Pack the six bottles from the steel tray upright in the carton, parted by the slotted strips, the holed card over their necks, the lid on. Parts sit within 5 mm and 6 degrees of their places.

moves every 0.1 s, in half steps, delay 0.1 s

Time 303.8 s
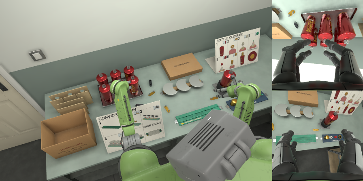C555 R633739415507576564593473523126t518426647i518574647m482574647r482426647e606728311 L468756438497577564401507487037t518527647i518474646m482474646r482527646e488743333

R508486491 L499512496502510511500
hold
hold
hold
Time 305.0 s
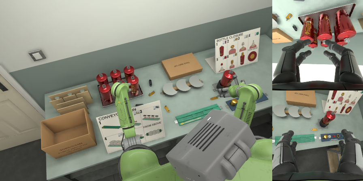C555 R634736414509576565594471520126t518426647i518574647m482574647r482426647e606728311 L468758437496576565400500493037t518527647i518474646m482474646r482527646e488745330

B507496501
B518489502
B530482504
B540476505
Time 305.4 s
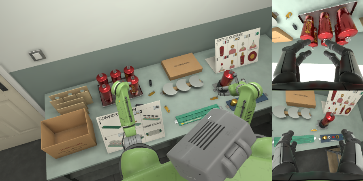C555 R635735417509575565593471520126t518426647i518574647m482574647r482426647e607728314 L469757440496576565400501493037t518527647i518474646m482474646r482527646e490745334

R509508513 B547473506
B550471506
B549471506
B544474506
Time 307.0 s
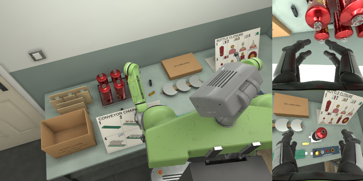C555 R649737457507575565593472523126t518426647i518574647m482574647r482426647e623728352 L482758475493576564401500490037t518527647i518474646m482474646r482527646e506745368

hold
L502514499
L501532502
L503540500
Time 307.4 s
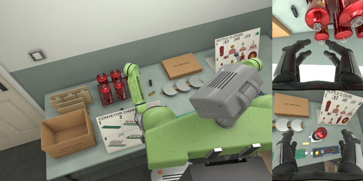C555 R648736456507575566593471523126t518426647i518574647m482574647r482426647e623728352 L482760474493576564401500490037t518527647i518474646m482474646r482527646e506746368

L502536499
L500522497
L499506496
hold
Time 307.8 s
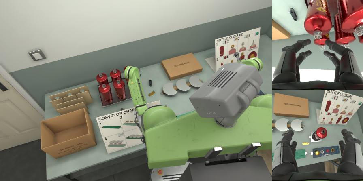C555 R649736456507575566593471523126t518426647i518574647m482574647r482426647e623729352 L482766474493576564401500490037t518527647i518474646m482474646r482527646e506748366

hold
hold
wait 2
L502514499t500494499i500504500m500504500r500496500
L501528502
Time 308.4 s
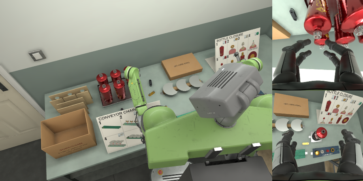C555 R649736456507575566593471523126t518426647i518574647m482574647r482426647e623728352 L482766474493576565401500490037t518527647i518474646m482474646r482526646e506748366

L500532500t500495500i500504500m500504500r500496500
L499520498t500496500i500504500m500504500r500496500
L500510497t500496500i500504500m500504500r500496500
Lt500495500i500504500m500504500r500496500
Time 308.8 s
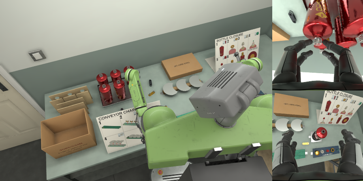C555 R648736456507575566593471523126t518426647i518574647m482574647r482426647e623728352 L482772475493576564401500490025t518520646i518479646m482479646r482521646e507750364

Lt500496500i500504500m500504500r500496500
Lt500501500i500499500m500504500r500496500
Lm500504501r500496501
Lm500504501r500496501
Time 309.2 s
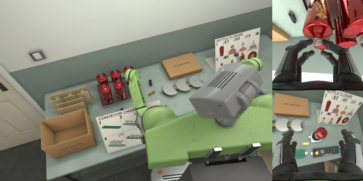C555 R648736456507575566593471523126t518426647i518574647m482574647r482426647e623728352 L482772475493576565401500490023t518519647i518480647m482484646r482517646e507750364

Lm500505500r500495500
Lm500506499r500494499
Lm500506500r500494500
Lm500505500r500495500
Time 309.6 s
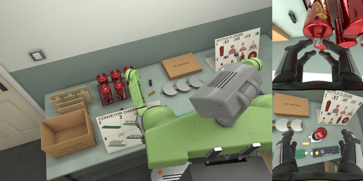C555 R648736456507575566593471523126t518426647i518574647m482574647r482426647e623728352 L482772475493576564401500490024t518519647i518479646m482489647r482511647e507750364

Lm500505500r500495500
Lt500496499i500505499m500505498r500495498
Lt500487496i500517494m500516492r500484492
Lt500480492i500528488m500526484r500474484
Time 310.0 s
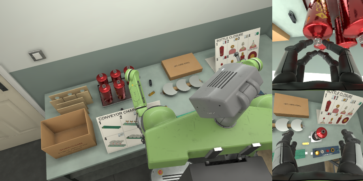C555 R648736456507575566593471523126t518426647i518574647m482574647r482426647e623728352 L482772475493576564401500490021t518518646i518481646m482494646r482507646e507750364

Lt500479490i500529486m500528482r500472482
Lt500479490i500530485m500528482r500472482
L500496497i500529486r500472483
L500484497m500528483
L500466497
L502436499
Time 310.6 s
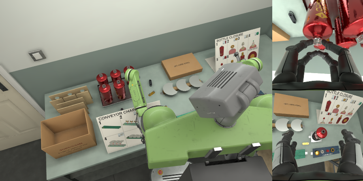C555 R648736456507575566593471523126t518426647i518574647m482574647r482426647e623729352 L482771474493577564401500490018t519516646i518482646m482495645r482505645e507750364

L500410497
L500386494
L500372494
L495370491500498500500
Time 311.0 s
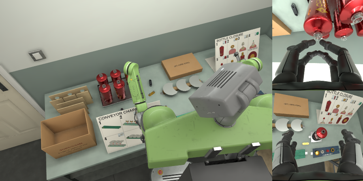C555 R648736456507575566593471523126t518426647i518574647m482574647r482426647e623728352 L482752475493575565401500490000t519506642i518495641m482495645r482505645e506745368

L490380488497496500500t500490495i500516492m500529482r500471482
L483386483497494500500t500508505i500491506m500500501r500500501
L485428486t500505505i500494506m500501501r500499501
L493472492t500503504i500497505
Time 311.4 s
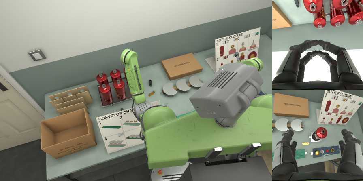C555 R649736456507575566593471523126t518426647i518574647m482574647r482426647e623728352 L479728472491576565401500487000t519509644i518493644m482494647r482506647e503732376

Lt500497501i500502502
Lt500495500i500505500
Lt500499499i500500499m500498499r500502499
L511508504500502500500t500506500i500493499m500492499r500508499
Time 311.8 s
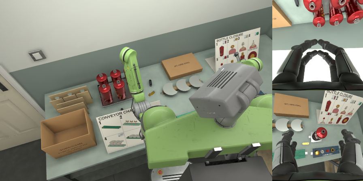C555 R648736456507575566593471523126t518426647i518574647m482574647r482426647e623728352 L479727472491576564401500487000t519507647i518493647m482493647r482507647e502730377

L526522512500506500500t500512500i500487500m500487500r500513500
L530548516500508500500t500516500i500484500m500483500r500517500
L523572512500506500500t500513500i500486500m500486500r500514500
L512598505
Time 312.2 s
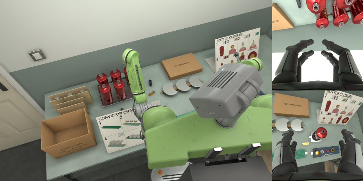C555 R649736456507575566593471523126t518426647i518574647m482574647r482426647e623728352 L484734475494576564400500490027t519522647i518479647m482479647r482521647e504733377

L506614500i500496500
L500614497r500501500
L499600496503502500500
L499576496
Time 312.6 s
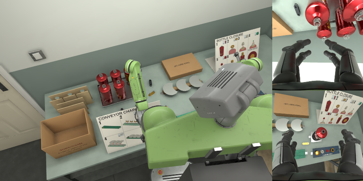C555 R648736456507575566593471523126t518426647i518574647m482574647r482426647e623728352 L485756475494576564400500491038t519527647i518473646m482473647r482527647e506743370

L500552497
L502524499
hold
L500500497
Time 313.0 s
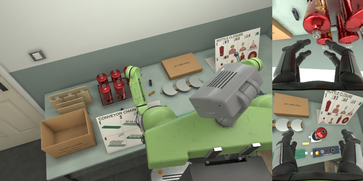C555 R648736456507575566593471523126t518426647i518574647m482574647r482426647e623728352 L485766475495576565400500492038t519527647i518473646m482473647r482527647e507747366

hold
hold
hold
L503516500t500496500i500504500m500504500r500496500
L507532502t500495500i500505500m500505500r500495500
